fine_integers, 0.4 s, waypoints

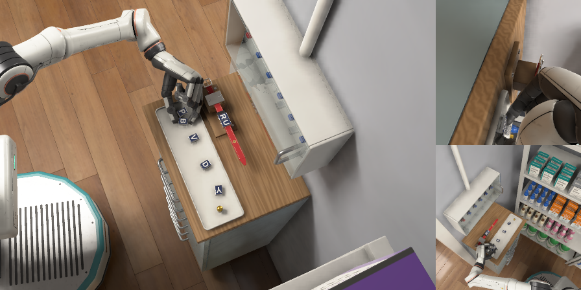R 692 149 19, -15 -85 -50, 98 -19 3, 10, tips 21 46 176, 22 90 178, 9 63 90, -14 60 81, -31 59 73. Base. Camera 652 -423 1361, 9 33 -94, 99 -16 4
69240,14940,1890,17668,14247,-9877,958,2063,4564,17594,2171,8992,17784,935,6312,9028,-1419,5986,8100,-3115,5926,7329,0,0,0

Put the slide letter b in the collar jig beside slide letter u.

70120,14076,7724,17564,14575,-9612,0,2108,5056,17499,2272,8388,17583,931,6315,9013,-1418,6090,7999,-3064,5927,7313,11,-18,0
